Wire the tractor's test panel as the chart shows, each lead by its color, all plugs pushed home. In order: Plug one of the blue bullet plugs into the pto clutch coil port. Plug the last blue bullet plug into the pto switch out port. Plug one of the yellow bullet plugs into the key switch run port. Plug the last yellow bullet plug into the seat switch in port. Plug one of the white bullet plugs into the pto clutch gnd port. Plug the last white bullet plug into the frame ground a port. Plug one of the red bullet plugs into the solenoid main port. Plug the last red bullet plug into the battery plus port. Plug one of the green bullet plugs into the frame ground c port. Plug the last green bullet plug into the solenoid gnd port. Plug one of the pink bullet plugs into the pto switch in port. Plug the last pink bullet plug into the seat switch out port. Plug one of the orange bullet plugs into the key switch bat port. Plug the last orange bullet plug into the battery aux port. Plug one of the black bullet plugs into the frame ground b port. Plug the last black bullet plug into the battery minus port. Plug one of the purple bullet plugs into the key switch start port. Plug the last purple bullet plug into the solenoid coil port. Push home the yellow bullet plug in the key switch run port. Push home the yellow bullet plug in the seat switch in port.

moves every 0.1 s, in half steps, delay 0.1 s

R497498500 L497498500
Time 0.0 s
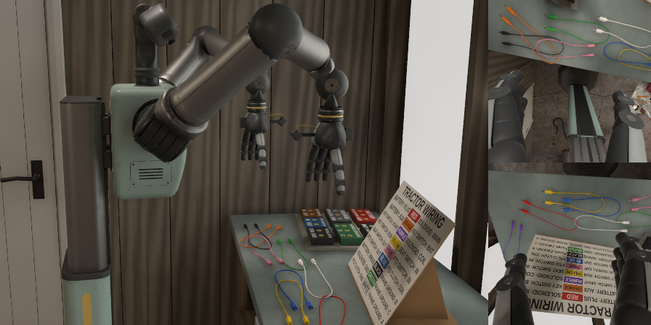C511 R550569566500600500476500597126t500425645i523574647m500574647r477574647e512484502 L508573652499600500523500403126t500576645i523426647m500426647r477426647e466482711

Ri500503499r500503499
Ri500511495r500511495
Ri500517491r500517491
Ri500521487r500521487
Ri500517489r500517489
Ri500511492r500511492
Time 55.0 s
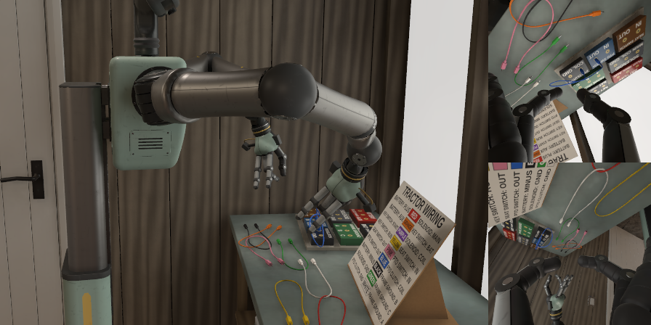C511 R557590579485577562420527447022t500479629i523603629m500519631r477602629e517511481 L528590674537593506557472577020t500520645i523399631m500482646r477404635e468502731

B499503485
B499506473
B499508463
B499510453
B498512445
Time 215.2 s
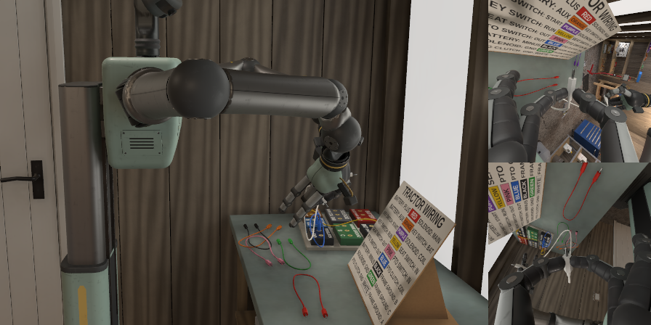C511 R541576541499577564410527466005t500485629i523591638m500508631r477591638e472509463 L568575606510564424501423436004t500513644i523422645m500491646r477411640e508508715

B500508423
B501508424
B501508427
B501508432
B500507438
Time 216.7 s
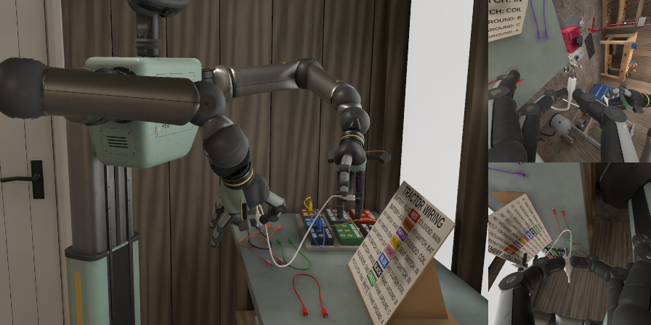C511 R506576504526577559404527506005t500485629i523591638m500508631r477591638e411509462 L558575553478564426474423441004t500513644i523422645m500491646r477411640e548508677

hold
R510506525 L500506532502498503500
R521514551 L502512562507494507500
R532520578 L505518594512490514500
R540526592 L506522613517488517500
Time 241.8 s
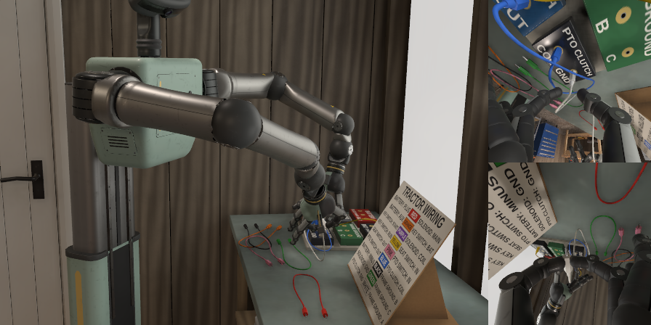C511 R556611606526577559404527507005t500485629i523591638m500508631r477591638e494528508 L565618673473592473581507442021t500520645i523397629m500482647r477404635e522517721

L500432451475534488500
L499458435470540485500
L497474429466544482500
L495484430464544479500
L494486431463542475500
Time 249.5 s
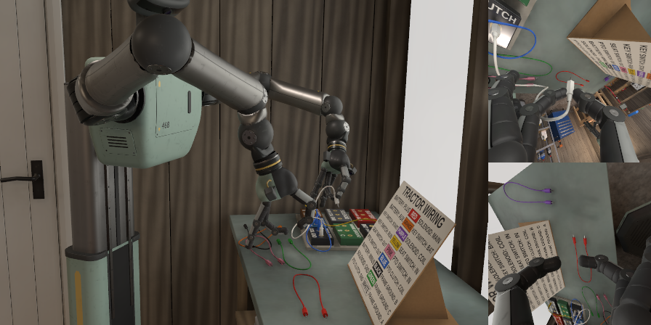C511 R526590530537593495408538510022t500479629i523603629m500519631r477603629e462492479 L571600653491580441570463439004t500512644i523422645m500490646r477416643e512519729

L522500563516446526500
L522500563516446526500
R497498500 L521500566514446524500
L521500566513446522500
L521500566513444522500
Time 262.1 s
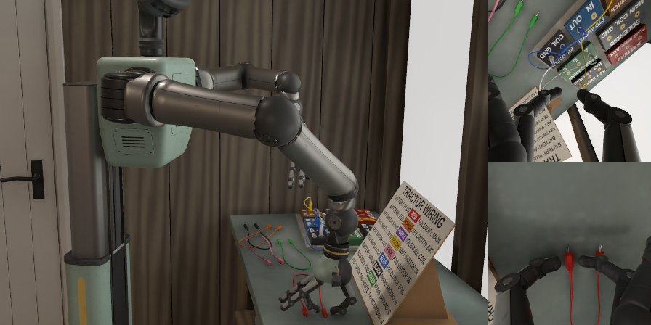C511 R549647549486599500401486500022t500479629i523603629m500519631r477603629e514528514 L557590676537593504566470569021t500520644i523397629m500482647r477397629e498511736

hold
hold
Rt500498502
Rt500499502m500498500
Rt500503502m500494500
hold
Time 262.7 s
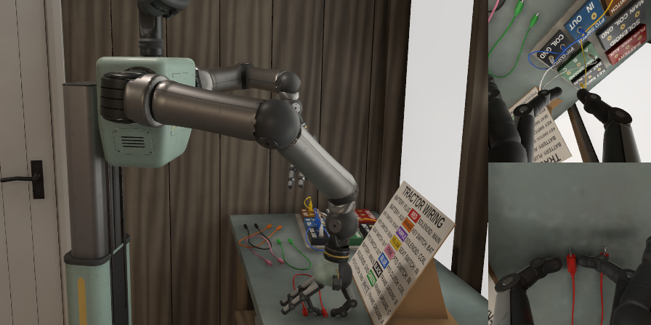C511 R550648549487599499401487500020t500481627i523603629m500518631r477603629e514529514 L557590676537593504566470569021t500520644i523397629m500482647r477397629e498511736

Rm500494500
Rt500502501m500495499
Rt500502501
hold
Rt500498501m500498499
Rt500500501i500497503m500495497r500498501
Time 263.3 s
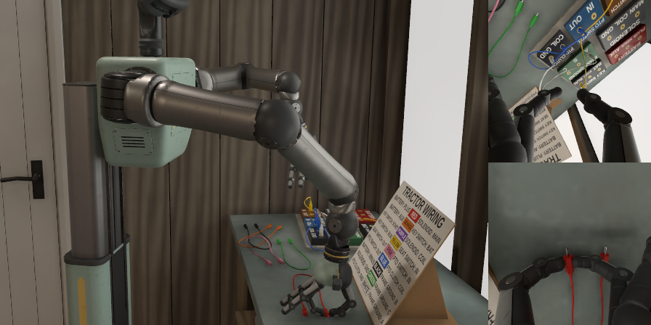C511 R550648549487599499401487500009t500485627i523603629m500511631r477603629e514529514 L557590676537593504566470569021t500520644i523397629m500482647r477397629e498511736

Rt500501500i500494505r500496504
R493498497i500494505m500495498r500495504 L497498495500502500500
R493476497i500494505r500494505 L497494482500514503500
R496446498t500502500i500494505r500494505 L496490466500530503500e507488493
R498412501508498497500t500503499i500494504m500496499r500494504 L494488456500548503500e500484497
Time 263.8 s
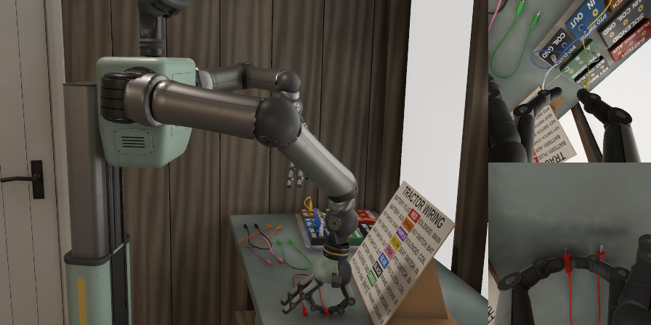C511 R549640549487599500401487500006t500484628i523594636m500508630r477595636e513525512 L557589671536593498577472558021t500520644i523397629m500482647r477397629e499510736

R497394507515496497500t500504499i500497502m500495499 L492486450498562504500
R497398527521494495500t500505498i500498501m500494497r500497502e478440454 L493486451495566503500
R498410550524492493500t500506498i500495503m500493497r500493504e480450465 L494488456496570501500
R498428570528492491500i500493504m500492496 L496492459495570496500
R499442583529492489500i500493504r500493504 L497492461493570493500
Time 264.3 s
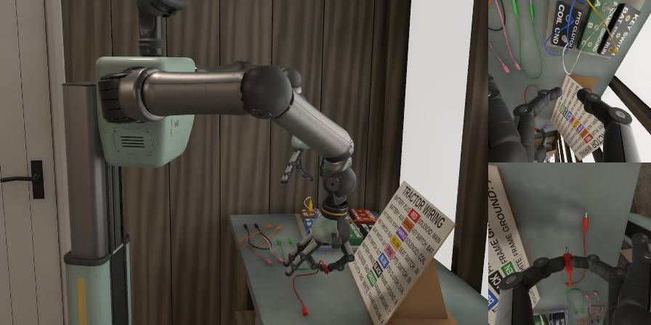C511 R549616562494598521400495491005t500486629i523587641m500509631r477586641e507511501 L556586658527593475596473501021t500520644i523397629m500482647r477397629e496510737

R498454589531490488500t500504497i500493504m500493496r500493504 L495492462492570491500
R500458590531490485500t500504498i500494503m500494497r500494503 L495490462489570488500
R497460590531492485500t500503498i500496502m500495497r500496502 L495490462489568484500
R497462590531492485500i500500499m500496498r500501499 L495490462486566480500
R498462592529492485500i500503498r500504498e503514500 L494492460484566477500
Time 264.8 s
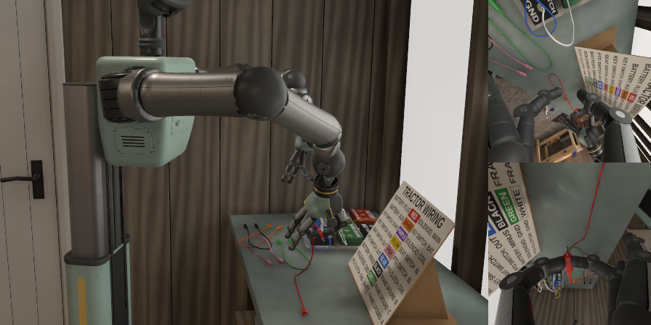C511 R550605587503588547402512484005t500486629i523581643m500509631r477581644e505514497 L555584648515586451574458448021t500520644i523397629m500482647r477397629e495512738

R497462594526492484500i500505497r500505497e508514509 L495492462484566474500
R498458599526494484500i500506497r500505497e511514516 L495492462483564473500
R497460594522496487500t500502499i500505498r500505497 L495492457481560469500
R497468573516496491500i500504498m500497499r500504498 L491494455480558468500
R497478548511498495500i500503498r500504498 L486498451479556466500
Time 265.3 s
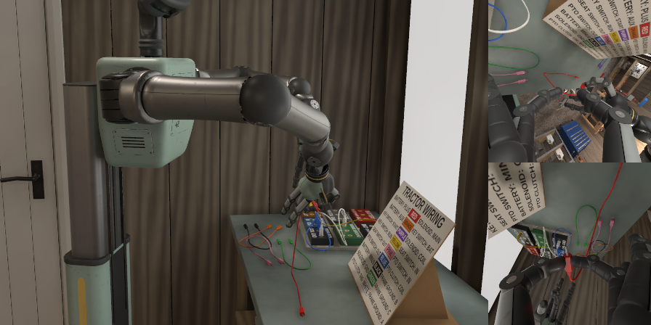C511 R550596610509578561405525482005t500486629i523588640m500509631r477587640e508517502 L554582637504575434527435429021t500520644i523397629m500482647r477397629e496515738

R499488523 L478508447479552466500
Ri500502499r500502499 L471518447478546469500
Ri500502499r500502499 L465522456486526480500
Ri500502499r500502499 L466522468494508492500
Ri500502499m500498499r500502499 L479514483
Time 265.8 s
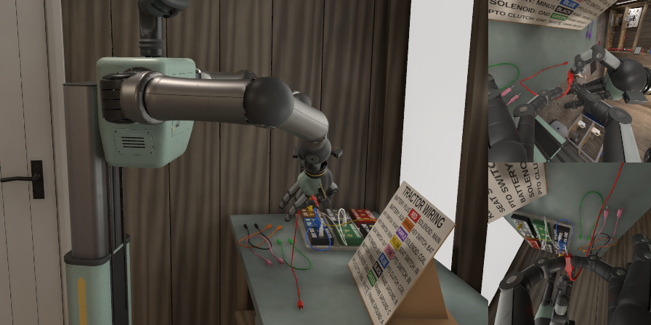C511 R550595613510577563405527483005t500486629i523591638m500509632r477592638e509517503 L546587625496564423490423437021t500520644i523397629m500482647r477397629e499519736

Rt500501499i500502498r500502499 L491504494
Rr500502499
R499498498i500502499r500503497
Rt500502499r500504497
L496498498
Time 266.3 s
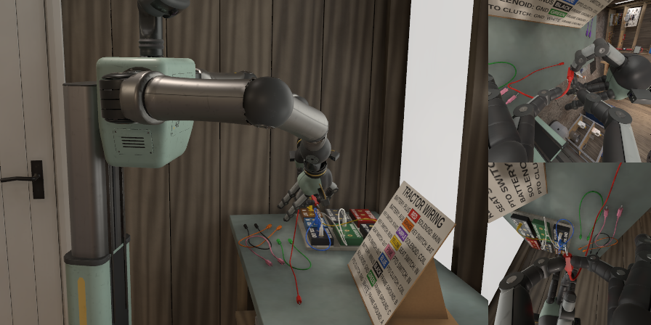C511 R550595613510577563405527483006t500485629i523595636m500509632r477594636e509517504 L546587625496564423490423437021t500520644i523397629m500482647r477397629e499519736

Ri500501499m500497498r500503498 Le505492497
R496496501i500502498
hold
Ri500503498
Rt500503498i500503498r500499500
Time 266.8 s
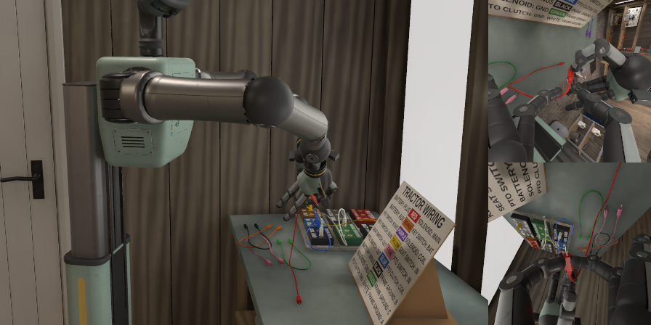C511 R550595614510577563405527483006t500485629i523593637m500509631r477597634e509517504 L545587625496564423490423437021t500520644i523397629m500482647r477397629e499518736

Rr500499501
Ri500501499r500498502
Rm500496498r500496503 L498502494500502497500
Rr500498501 L502508489499504496500
Ri500498502r500499501 L505516479499508491500
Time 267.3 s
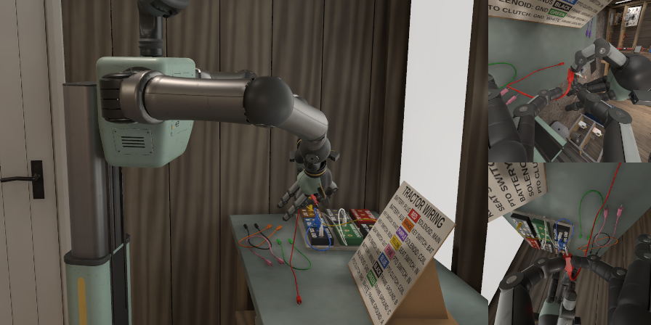C511 R550595614510577563405527483006t500486628i523595636m500509631r477593637e509517504 L546588624496564423488423437021t500520644i523397629m500482647r477397629e500518735

Ri500497502r500498501 L508522473498512487500
Rr500497502 L508520473496510488500
Rr500499501 L507514478
Ri500498501r500498501 L501508484
hold
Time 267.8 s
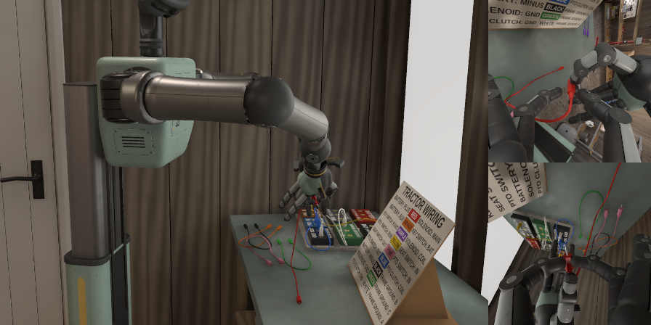C511 R550595613510577563405527483006t500486628i523591638m500509631r477592638e509517504 L548593618496562422478423440021t500520644i523397629m500482647r477397629e506520731

Ri500497502r500500499
Ri500497502r500499501
hold
hold
Rr500500499
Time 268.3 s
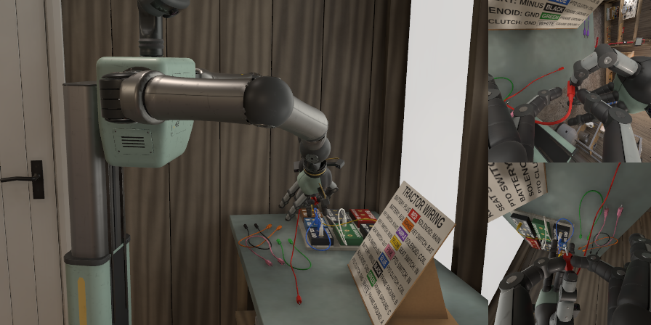C511 R550595614510577563405527483006t500486628i523588640m500509631r477589640e509517504 L548593618496562422478423440021t500520644i523397629m500482647r477397629e506520731

L497498500
hold
Rr500499501
L497498500
hold
Lt500499501m500503500
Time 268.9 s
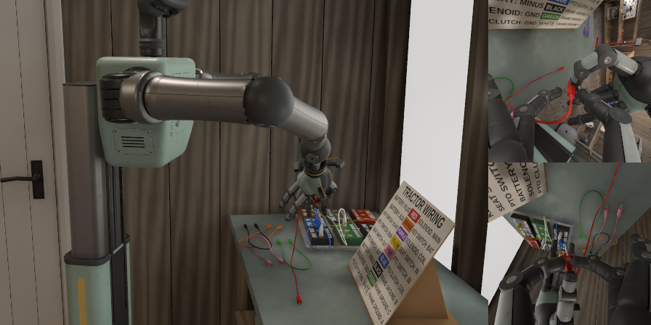C511 R550595614510577563405527483006t500486628i523588640m500509631r477588640e509517504 L548593618496562422478423440021t500520644i523397629m500482647r477397629e506520731

Lt500496501m500506500
hold
Lt500495500m500506500
Lt500494500m500506500
Lt500499500m500506500
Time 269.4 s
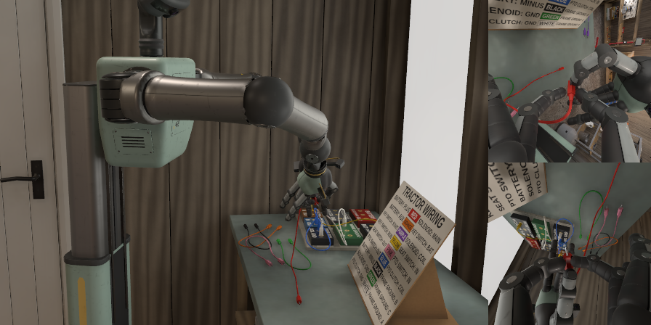C511 R550595614510577563405527483006t500486628i523588640m500509631r477588640e509517504 L548593618496562422478423440010t500516645i523397629m500489647r477397629e506520731

Lm500507499
Lt500489495i500501501m500516492r500502502
Lt500477489i500504504m500530481r500506505
Lt500469483i500507506m500539471
Li500507506r500506505
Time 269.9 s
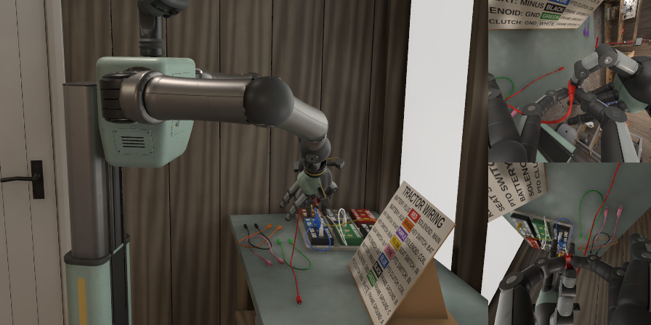C511 R550595614510577563405527483005t500486628i523588640m500509631r477588640e509517504 L548593618496562422478423440005t500514645i523401632m500492647r477402633e506520731

Li500507505r500506505
Li500507505r500506505
Lr500507505
Li500507504
Lt500478489i500504503m500531481r500502501
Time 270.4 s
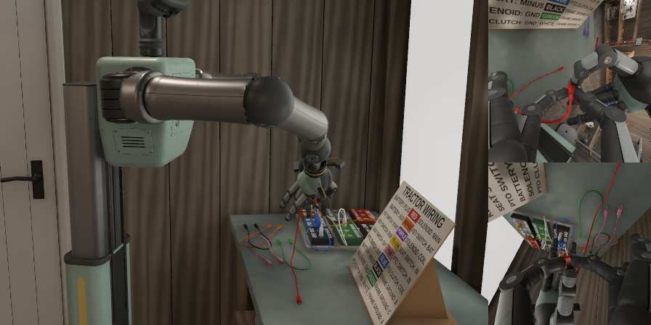C511 R550595614510577563405527483005t500486628i523588640m500509631r477588640e509517504 L548593618496562422478423440004t500514645i523410639m500492647r477410640e506520731

Lt500492497i500499500m500512495r500498499
Lt500501500i500496497m500500501r500496498
Lm500500499
Li500496497m500500499
Lt500500499i500496497m500500499
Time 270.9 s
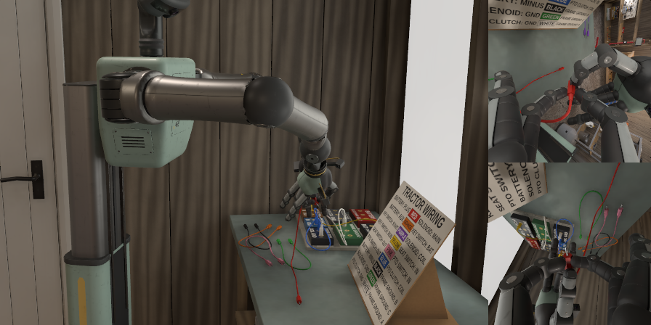C511 R550595614510577563405527483005t500486628i523588640m500509631r477588640e509517504 L548593618496562422478423440009t500516645i523411640m500490647r477409639e506520731

Lt500502499i500496497m500498499
Lt500507499i500493495m500492499r500495496
Lt500508500i500494496m500491500
Lt500505500i500488490m500493500r500496497
L497496500t500501500i500492493m500497500r500490492
L494490509t500498500i500493494
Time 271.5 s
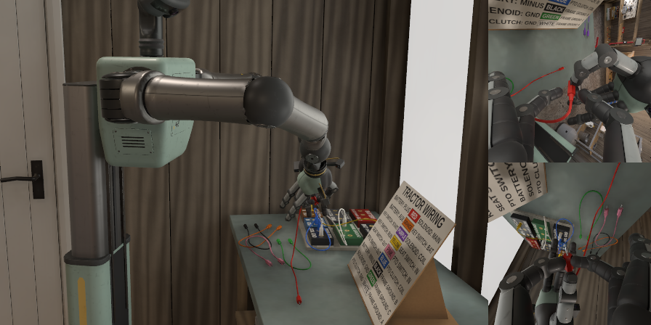C511 R550595614510577563405527483005t500486628i523588640m500509631r477588640e509517504 L548593618496562422479423440024t500523645i523405635m500481646r477407638e505520731

L494482519t500497500i500494495r500493494
L494478523i500494495r500496496
L493478522
L494486512
hold
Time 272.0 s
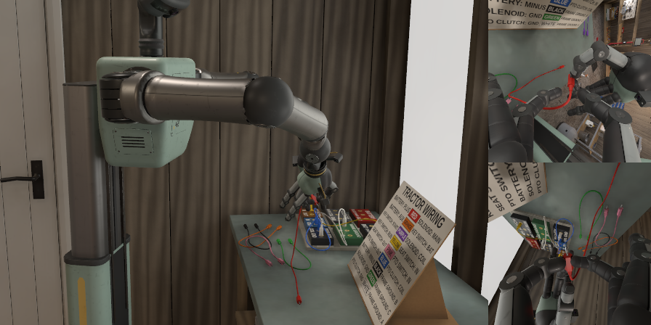C511 R550595614510577563405527483005t500486628i523588640m500509631r477588640e509517504 L547589624496562422478423440022t500520645i523398630m500481646r477398630e501519735

Li500499499
L499500498
hold
hold
L497504492500500497500
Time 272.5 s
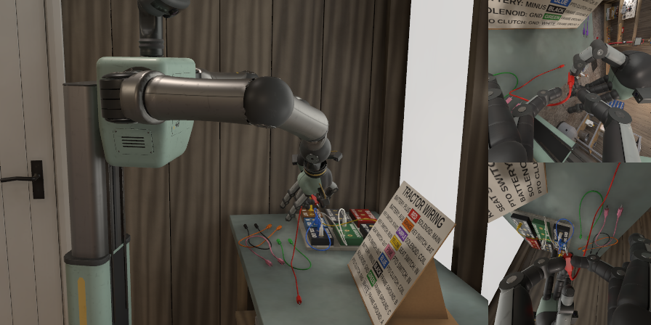C511 R550595614510577563405527483005t500486628i523588640m500509631r477588640e509517504 L547589624496562422478423440021t500520645i523399630m500481646r477398629e501519735

L497510485
L497514478500502497500
L500516476499502496500
L501514477
L501508484
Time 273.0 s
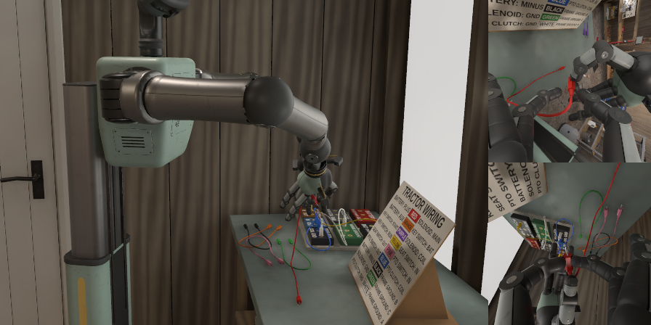C511 R550595613510577563405527483005t500486628i523588640m500509631r477588640e509517504 L548593619497562422476424440021t500520645i523399630m500481646r477398629e504521732

L499502491
hold
L497498500500500500500
hold
Lt500499500m500501500
L500496500t500496500m500504500
L501494502
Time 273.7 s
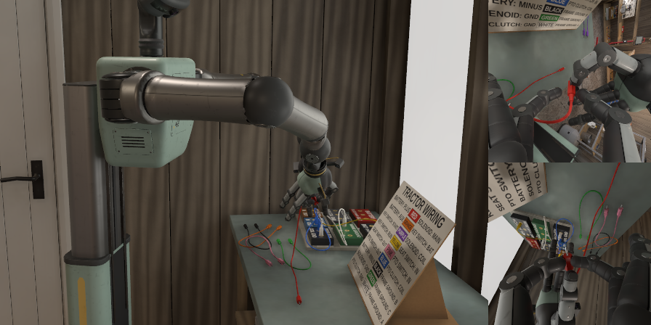C511 R550595614510577563405527483005t500486628i523588640m500509631r477588640e509517504 L548593618497562422476424440021t500520645i523399630m500481646r477398629e505521731

Lt500496500m500504500
Lt500496500m500504500
Lt500498500m500504500
Lt500501500m500504500
Lm500504500
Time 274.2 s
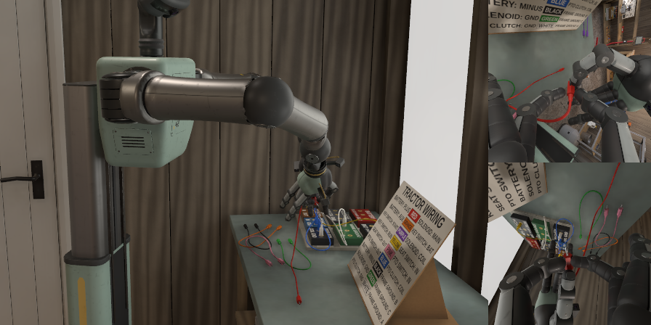C511 R550595614510577563405527483005t500486628i523588640m500509631r477588640e509517504 L549593619497562422476424440011t500516645i523399630m500487646r477398629e505521732

Lm500504500
Lm500505500
Lt500495498i500499499m500507497
Lt500484493i500502501m500522488r500504503
Lt500474487i500505504m500534477r500506505
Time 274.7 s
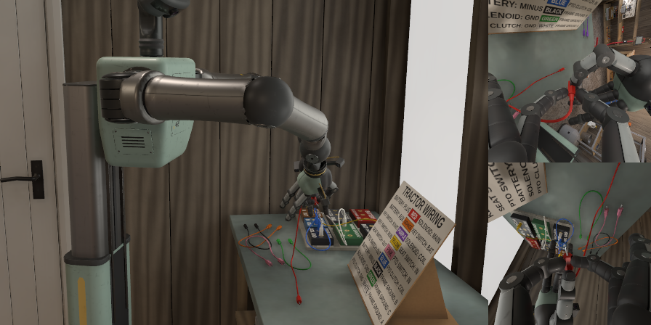C511 R550595614510577563405527483005t500486628i523588640m500509631r477588640e509517504 L549593619497562422476424440008t500517645i523399631m500492646r477398629e505521732

Rt500502499m500497499 Lt500472485i500507505m500537473r500506505
Rt500501500m500499500 Li500505504r500506505
Rt500499500m500501500 Lt500474486i500503502r500506505
Li500501501r500507504
Rt500499500m500501500 Li500501501r500507504
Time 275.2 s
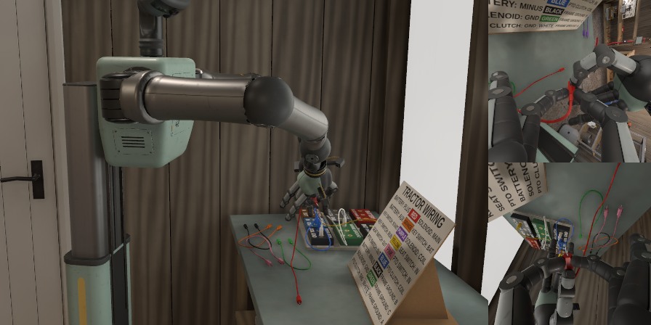C511 R550595614510577563405527483006t500485628i523588640m500509632r477588640e509517504 L549593619497562422476424440004t500514644i523410639m500492646r477407637e505521732

Rt500498500m500502500 Li500502502r500507504
Rt500496500m500504500 Li500502501r500507504
Rt500493500i500505497m500508500r500505497
Ri500510493m500508499r500510493 Li500501501r500506503
Rt500497500i500511492r500511492 Li500503502r500506503
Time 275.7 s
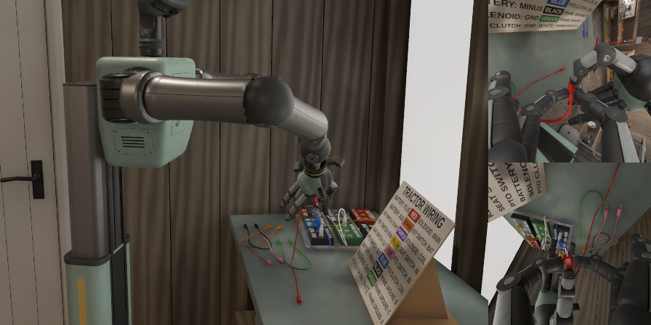C511 R550595614510577563405527483019t500480628i523592638m500516631r477592638e509517504 L549593619497562422476424440004t500514644i523412640m500492646r477418643e505521732

Ri500509493r500509493
Ri500506495r500506495 Li500501500
R498498494t500501501
R499490471i500502498r500502498 Li500501500
R500484441 Li500503502
